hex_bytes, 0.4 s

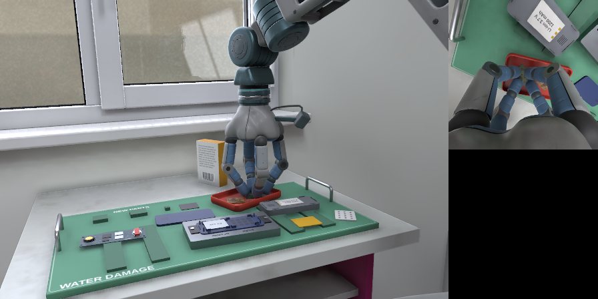R 53 214 682, -1 100 -1, -99 -1 -16, 20, tips 0 -19 158, 16 0 157, 0 20 158, -16 0 158. Camera 246, -1 20 98, 100 3 0

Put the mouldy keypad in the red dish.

800800800800800800D778007B580187080080980085980C774800803
